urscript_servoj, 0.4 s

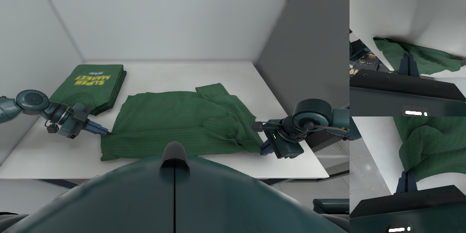R joints 89 84 -111 133 -105 74 -39, 296 -322 830, 0 0 -100, 100 1 0, 4. L joints 70 81 -92 110 122 -56 -81, 366 273 849, 0 -65 -76, 100 -1 1, 3. Torso joints 359. Base. Head 0 52. Camera 104 0 1279, 62 0 -79, 0 -100 0
servoj([1.5529, 1.4588, -1.9397, 2.3186, -1.8403, 1.2933, -0.6875]) # right
rq_move(246) # right
servoj([1.2292, 1.4188, -1.6112, 1.9141, 2.1257, -0.9773, -1.4072]) # left
rq_move(249) # left
set_torso([0.359])
set_base([0.000, 0.000, 0.0000])
set_head([-0.0007, 0.9084])

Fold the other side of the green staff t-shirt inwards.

servoj([1.5486, 1.5423, -1.9267, 2.2882, -1.8258, 1.2918, -0.8033]) # right
rq_move(249) # right
servoj([1.2293, 1.4183, -1.6112, 1.9136, 2.1254, -0.9782, -1.4069]) # left
rq_move(255) # left
set_base([0.000, 0.000, 0.0005])
set_head([-0.0007, 0.9071])
